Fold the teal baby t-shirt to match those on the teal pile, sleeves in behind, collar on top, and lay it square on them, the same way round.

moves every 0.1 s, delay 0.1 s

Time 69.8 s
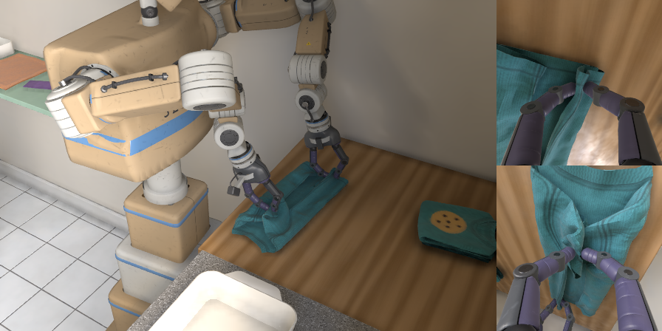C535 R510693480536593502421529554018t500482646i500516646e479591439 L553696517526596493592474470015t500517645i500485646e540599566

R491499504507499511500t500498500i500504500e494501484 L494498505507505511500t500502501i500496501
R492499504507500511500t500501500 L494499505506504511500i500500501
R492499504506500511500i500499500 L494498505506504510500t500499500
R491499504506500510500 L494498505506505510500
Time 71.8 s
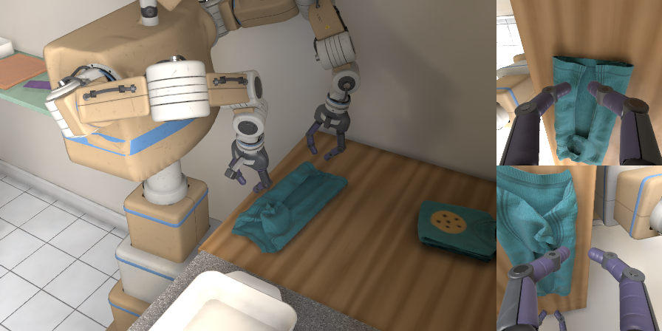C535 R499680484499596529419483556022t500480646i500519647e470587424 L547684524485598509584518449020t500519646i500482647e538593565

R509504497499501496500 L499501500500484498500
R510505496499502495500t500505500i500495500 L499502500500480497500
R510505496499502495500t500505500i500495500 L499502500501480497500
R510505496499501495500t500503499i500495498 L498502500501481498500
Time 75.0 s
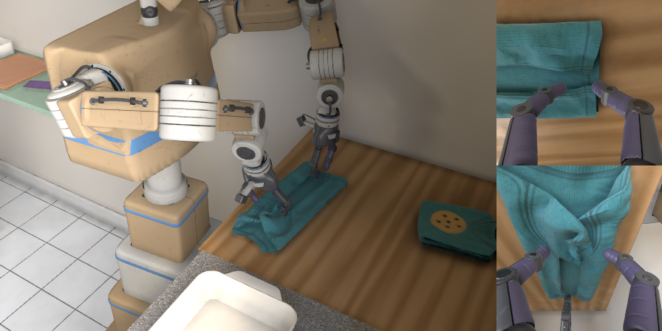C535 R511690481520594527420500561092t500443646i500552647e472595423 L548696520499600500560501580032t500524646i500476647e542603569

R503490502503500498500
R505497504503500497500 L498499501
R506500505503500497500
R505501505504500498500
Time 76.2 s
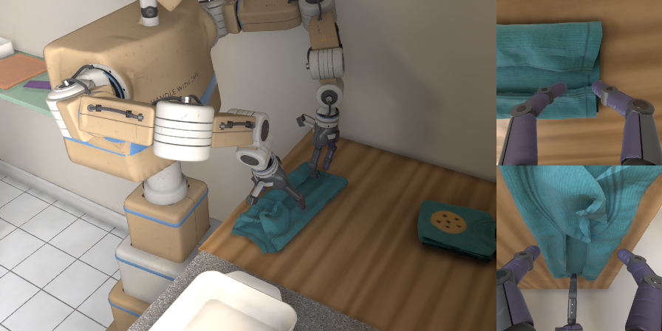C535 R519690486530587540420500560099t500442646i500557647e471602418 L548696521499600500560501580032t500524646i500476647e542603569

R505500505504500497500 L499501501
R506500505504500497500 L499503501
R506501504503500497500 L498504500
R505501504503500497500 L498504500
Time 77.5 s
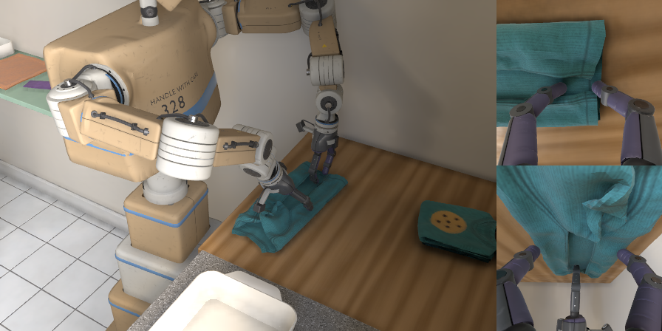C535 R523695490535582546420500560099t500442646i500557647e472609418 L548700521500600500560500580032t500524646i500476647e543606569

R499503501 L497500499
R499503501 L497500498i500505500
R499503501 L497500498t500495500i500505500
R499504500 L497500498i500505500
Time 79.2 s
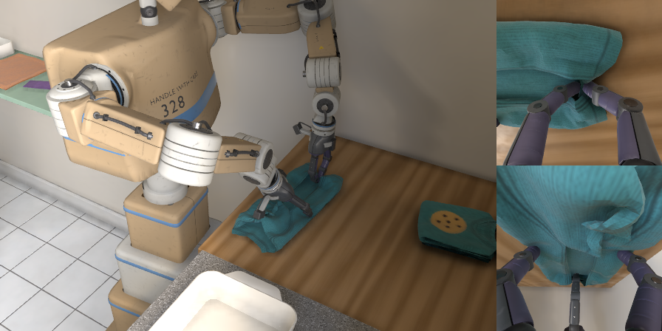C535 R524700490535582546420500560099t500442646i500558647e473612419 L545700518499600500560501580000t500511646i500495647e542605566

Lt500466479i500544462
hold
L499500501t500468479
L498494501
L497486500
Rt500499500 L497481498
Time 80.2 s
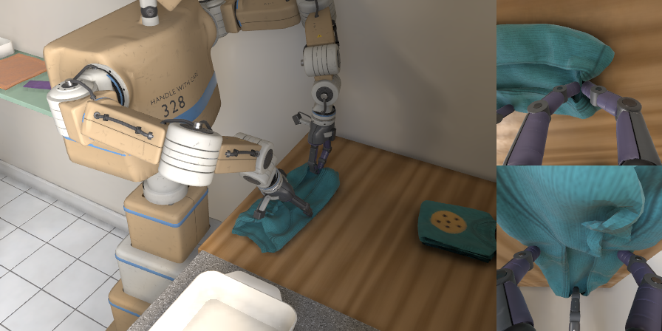C535 R524700490535582546420500560100t500442647i500558646e473612419 L544690516500600500560501580000t500510645i500495647e540599566

L494482495
L494482494e493486492
L494483493e491483490
Rt500500499 L493484493e491484491
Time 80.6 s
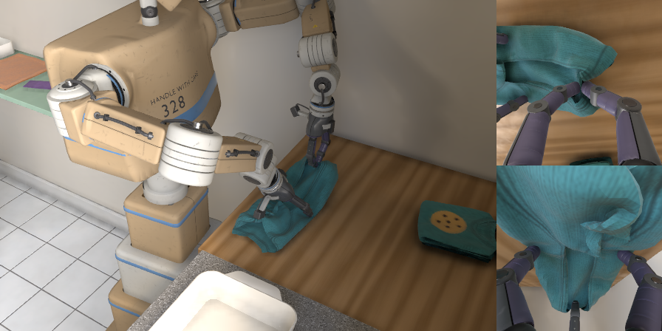C535 R524700490535582545420500560100t500442647i500558647e473612419 L542683513500600500560500580000t500510645i500495647e538593564

L492484492e493490492
L492485492
L492486491
Rt500501500 L491487490e491491489
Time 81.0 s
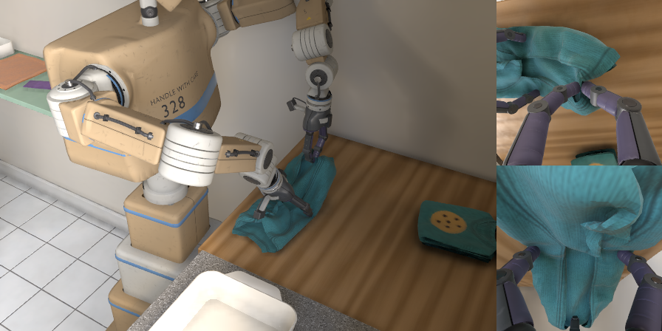C535 R524700490535582546420500560100t500442646i500558646e473612419 L539677509500600500560501580000t500510645i500495647e535589561

L490488490e489488488
L490488489e489490488
L490489488
L490490488
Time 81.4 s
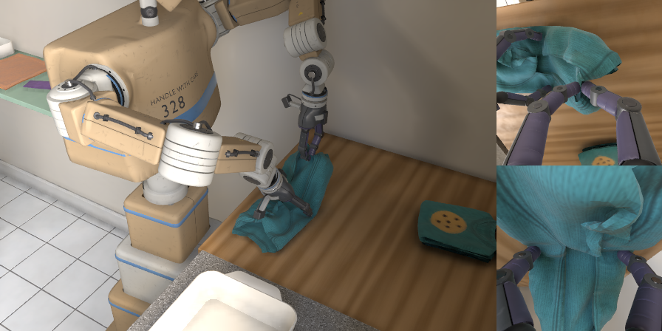C535 R524700490535582546420500560099t500442646i500558646e473613419 L535673504500600500560500580000t500510645i500495647e531585556

L489491488
Ri500499501 L489492488
L489494488
L492496492
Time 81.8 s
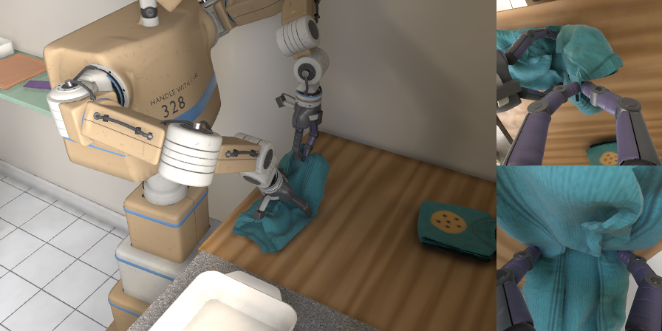C535 R524700490535582546420500560099t500442646i500557647e473612419 L531670499500600500560500580000t500510645i500495647e527584551

Rt500500501
L499498501
R500500501500500500500
hold
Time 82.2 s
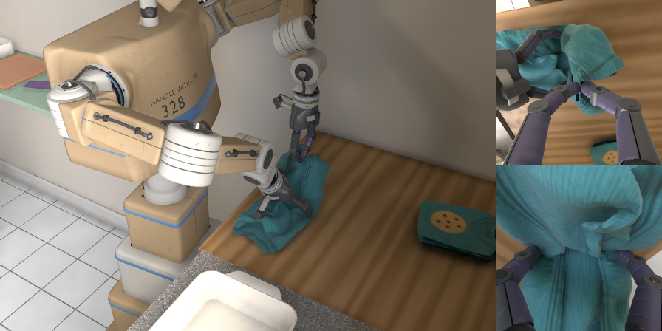C535 R524700490534582546420500560099t500442647i500557647e473613419 L530669498499600500560500580000t500510645i500495647e526584551

R499499501t500502500i500497500
Rt500507500i500490500
Rt500513500i500482500
Ri500486500 L500499502
Rt500506500i500492500
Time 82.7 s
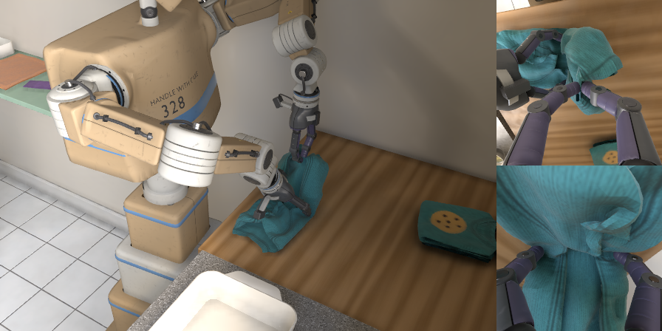C535 R524700490534582546420500560079t500451647i500547647e473613418 L530669498499600500560501580000t500510645i500495647e527584551

Rt500503500
Ri500499500
Rt500503499
Rt500502500 L498500501
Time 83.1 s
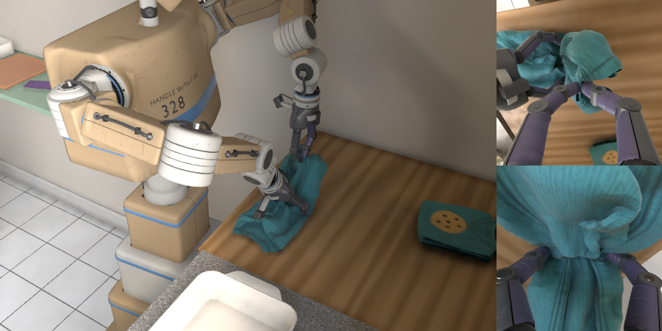C535 R524700490534582546420500560072t500455647i500543647e473613418 L531669498499600500560500580000t500510645i500495647e527584551

Rt500495500i500506500 L497501499
Rt500486500i500513500 L496503498
Rt500484500i500517500 L496503497
Rt500486499i500515499 L496504497
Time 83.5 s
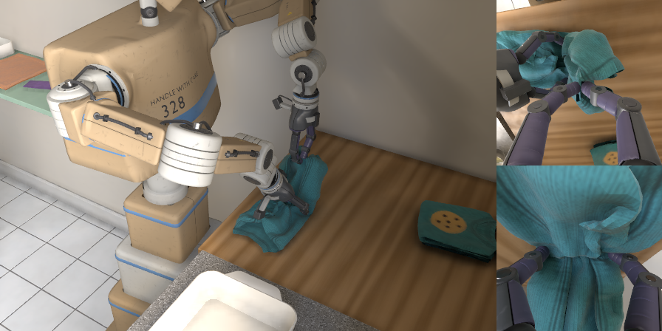C535 R524700490534582546420500560087t500447646i500551647e473613418 L530671497499600500560501580000t500510645i500495647e526585550

Rt500491499i500511499 L496503497
Rt500494499i500508499 L497503498
Ri500505499 L498501499
R498496500 L498499500
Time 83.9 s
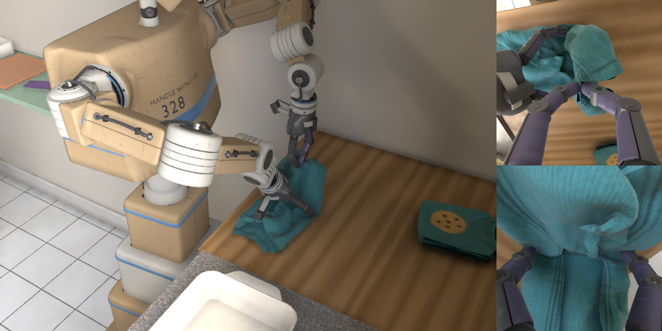C535 R524700490534582546420500560111t500436646i500564647e473613418 L529672495499600500561500580000t500510645i500495647e526586548

R496488497i500501499 L498498500
R495482495t500507501i500495501
R494479494t500515502i500483503 L498499500
R493479493t500523502i500470503
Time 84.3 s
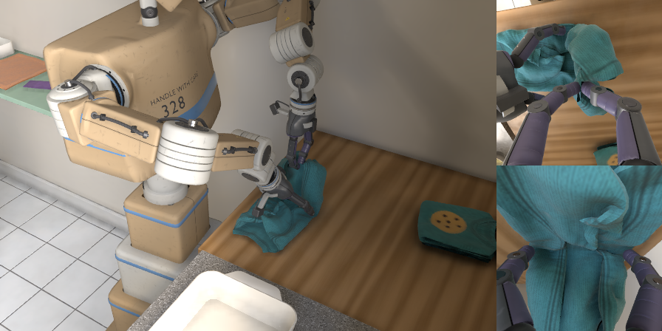C535 R522695488535582546420500560108t500438646i500563646e471608416 L528672495499600500560500580000t500510645i500495647e525586548

R493479493t500499500i500497500e492483494 L498499501
R492479491499500501500t500489499i500511498 L498498501
R487478484496501503500 L498498500
R482479477494501505500
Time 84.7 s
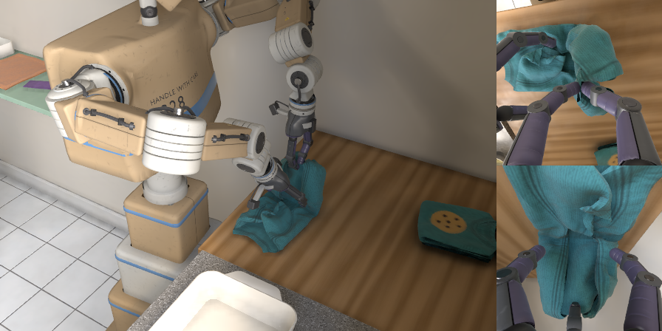C535 R519687484534583545420500561097t500441647i500555648e466600412 L528672495499600500560501580000t500510645i500495647e525586547

R480479474493501506500i500503499 L498499501
R481480474493501506500 L498499501
R481479474493501506500 L498498500
R480479474492501507500e482475497
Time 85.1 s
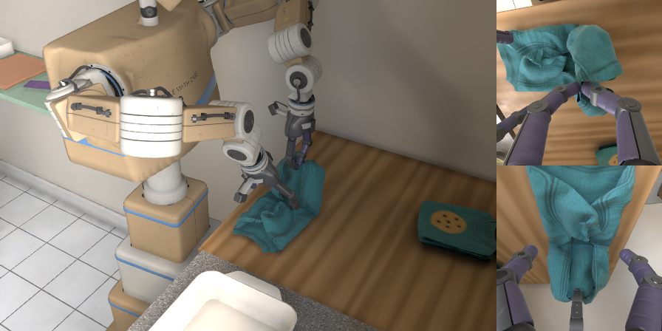C535 R510677470527590535422500562106t500438646i500561647e457590409 L527672494499600500560500580000t500510645i500495647e525586547

R480480475492501507500e483476500
R481479475492501506500e482479499 L499499501
R481479475493501506500e482481499
R481479474493502506500 L498498500
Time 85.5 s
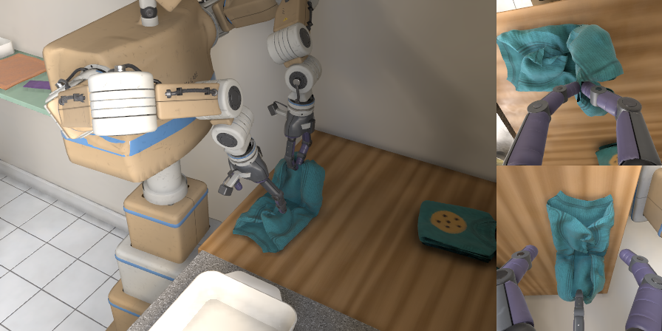C535 R501669459520595525423500564106t500438646i500561646e449580408 L527672494499600500560500580000t500510645i500495647e525586547

R480480474492502507500
R480480474492501507500 L498499501
R481479475492501506500 L499499501
R484482479493501505500
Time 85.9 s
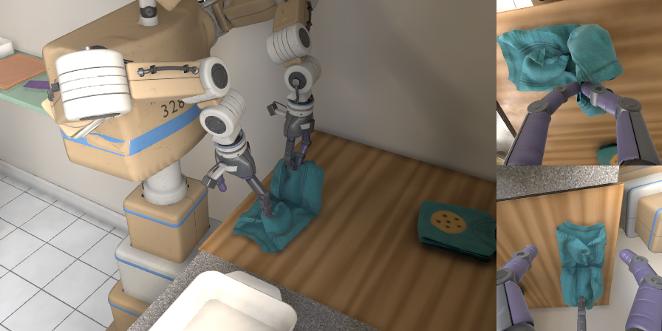C535 R494661448513598515424500565106t500438646i500561646e440574408 L527672493499600500560500580000t500510645i500495647e524586546

R491490489
hold
L499499502
hold
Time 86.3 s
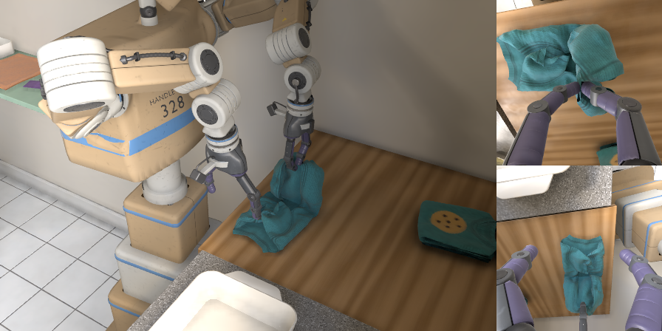C535 R490658443510599511425500566106t500438646i500561646e439572408 L527672493499600500560500580000t500510645i500495647e524586546

hold
hold
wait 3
L500499503 B500499499
L501499505500499500500 B500499497
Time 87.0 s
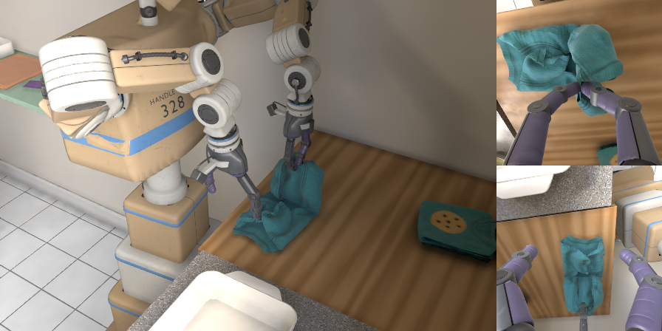C535 R490658443509599511425500566106t500438646i500561646e439572408 L527672493499600500561500580000t500510645i500495647e524586546

R499499502 L501498506 B500498495
L502498508500499499500 B500497493
L503499510500498499500 B500497492
L503499511500498500500 B499496490
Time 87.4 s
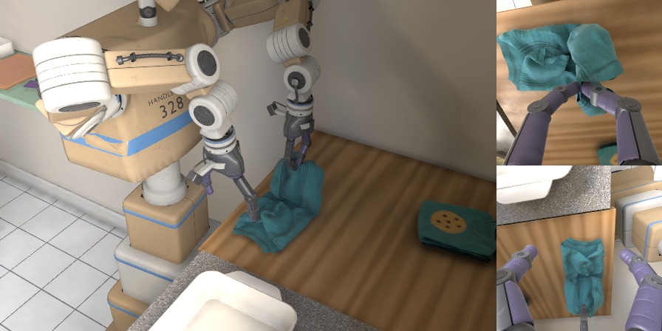C535 R488658442510599511426500567106t500438646i500561646e436572407 L527672493500600500560500580000t500510645i500495647e526586546

R500498502 L504499514500498501500 B499495488
L505499515500497500500 B499495486
L506499515500497500500 B499495485
L506499517500497500500 B499494484
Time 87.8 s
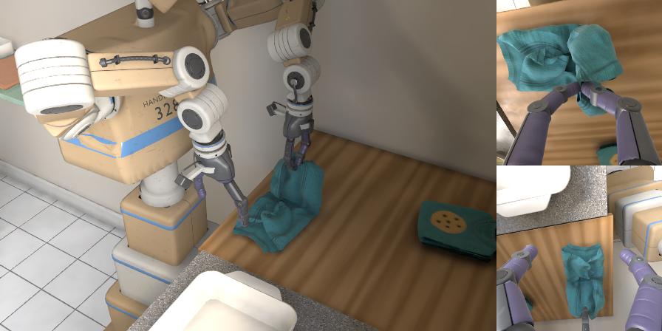C535 R484658438510599510429500570106t500438646i500561646e430572406 L527672493500600500560500580000t500510645i500495647e529585546

L507498519500496500500 B499493483
L508498520500496500500 B499492481
L507499520501496500500e508497516 B499492480
L508499521501496500500 B499492479
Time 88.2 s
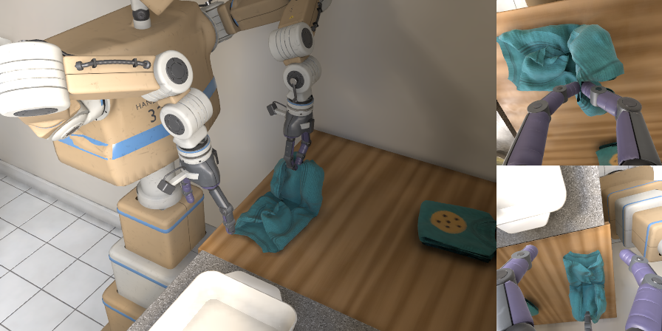C535 R476658432511599509433500575106t500438646i500561646e421572403 L527672493500600500560500580000t500510645i500495647e533585545

L508498522500496500500 B499492479
L509499524500495500500 B499491478
L509499524500495500500 B499491477
L509499524500495500500 B499490476
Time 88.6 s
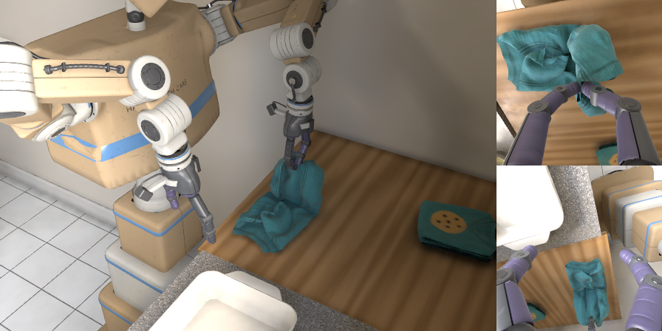C535 R468658428511599509438500578106t500438646i500561646e411572402 L527672493500600500560500580000t500510645i500495647e537585544

L509499524500495500500 B499490476
L509499524501495500500 B499491475
L510499525501495500500 B499491475
L510499526500495500500 B498490475
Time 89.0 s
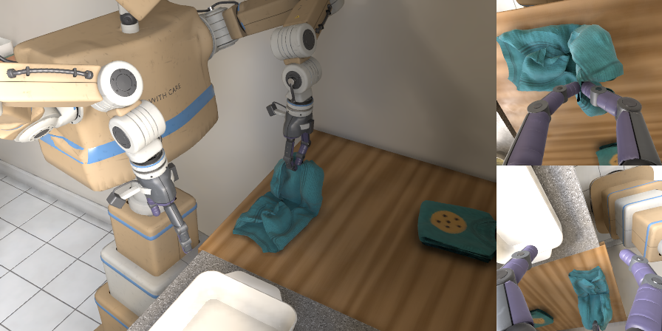C535 R458658421512599508445500583106t500438646i500561646e400572401 L527672493500600500560500580000t500510645i500495647e540585543

L510498525500496500500e507498523 B498490476
L509498524500496500500 B499491476
L509499524501495500500 B499491476
L510499523501495500500 B499491476
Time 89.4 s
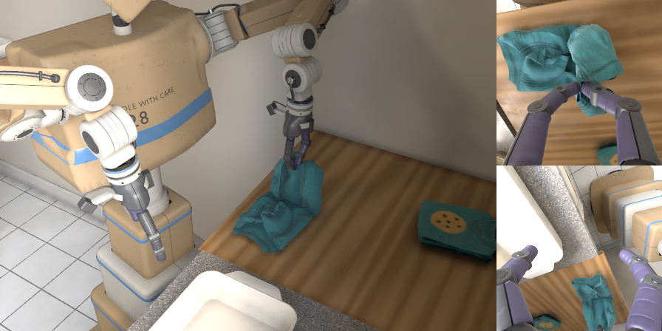C535 R449658418512599507450500587106t500438646i500561646e388572400 L527672493500600500560500580000t500510645i500495647e543585542

L508499522500496500500 B499491478
L508499522500496500500 B499491478
L508499522500496500500 B499491479
L507499520500496500500 B499492480
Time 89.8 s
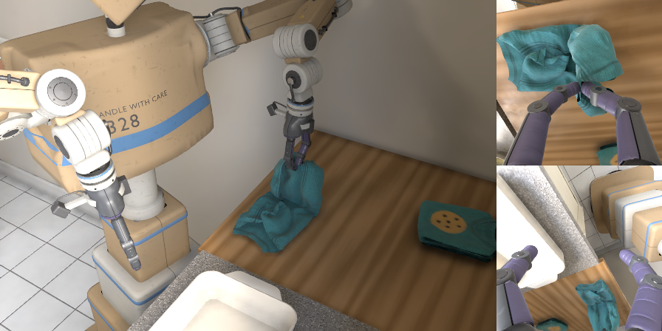C535 R439658414513599506456500590106t500438646i500561646e378572401 L527672493499600500561501579000t500510645i500495647e545586541

L507499519500496500500 B499493481
L507498517501496499500 B499493482
L507499516501496499500 B499493484
L505499514500497500500 B499494485
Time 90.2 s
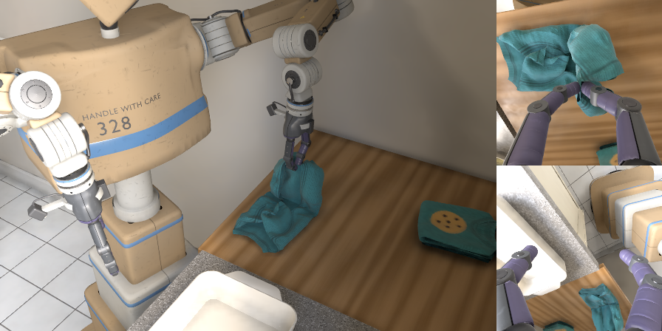C535 R432658411513599505461500592106t500438646i500561646e369572401 L527672493500600500560500580000t500510645i500495647e545587540

L504499513500498500500 B499495486
L504499512500498500500 B499496488
L504499511500498500500 B500496490
L503498509500498500500 B500497492
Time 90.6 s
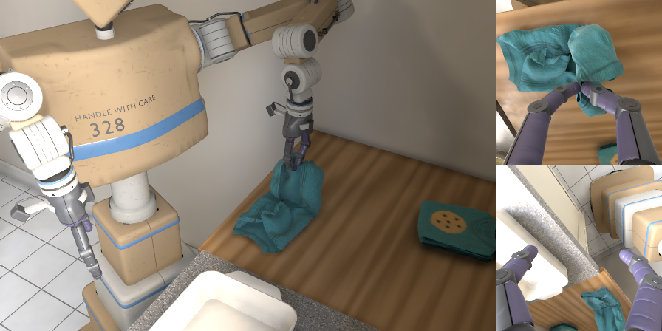C535 R426658410513599505464500593106t500438646i500561646e364572402 L526672493500600500561500580000t500510645i500495647e546588540

L502498507 B500497494
L501499505e499498503 B500498495
L500499504
B500500498
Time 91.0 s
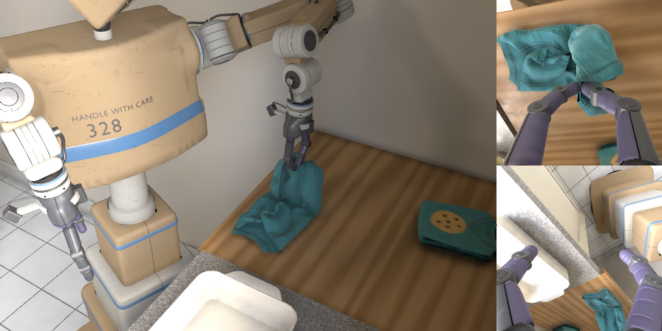C535 R424658409513599505466500594106t500438646i500561646e361572403 L527672493500600500561500579000t500510645i500495647e546588540

L500499501500499500500
L499499501
hold
hold
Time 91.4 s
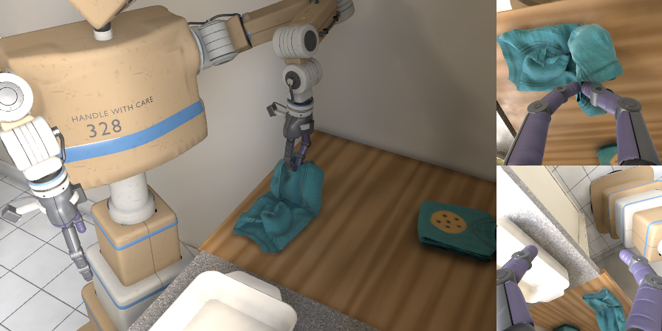C535 R424658409513599505466500594106t500438646i500561646e361572403 L527672493500600500560500580000t500510645i500495647e546588540

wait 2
L493499493503500498500e494490480
L487499486506501495500e485481459
L484499482507501494500e479479452
L483499482507500494500e476482453
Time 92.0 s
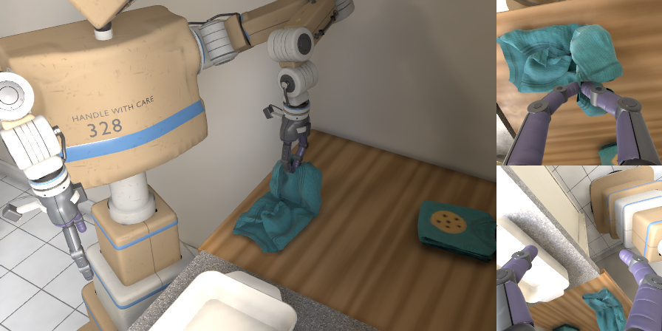C535 R424658410513599505466500594106t500438646i500561646e361572403 L524672489504600506561493579000t500510645i500495647e541582527

L485501483507500494500e475489455
L486504484507500494500e474493457
L487506485507500495500e471495459
L487506485507500495500e471499460
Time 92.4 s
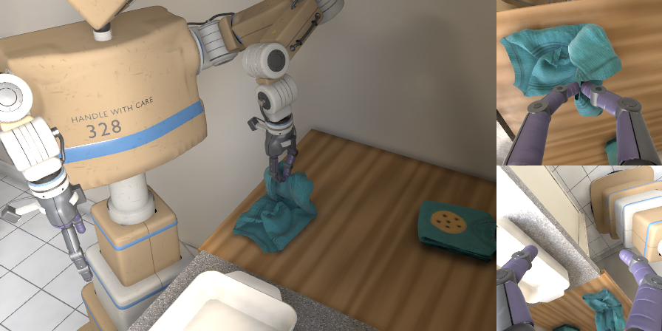C535 R424658409513599505466500594106t500438646i500561646e361572403 L518673482513598517559479578000t500510645i500495647e529578509

L488508485507500494500
L488511486507500494500
L488513487507500494500
L488513487507500495500e467513468
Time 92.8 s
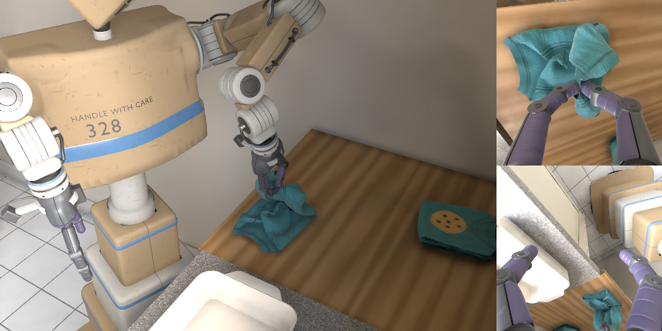C535 R424658409513599505466500594106t500438646i500561646e361572403 L513678475521594528557465574000t500510645i500495647e517582493

L491512490505501496500e470510475
L494510493503501496500e476509482
L495510495503500497500e480511484
L495511495503500497500
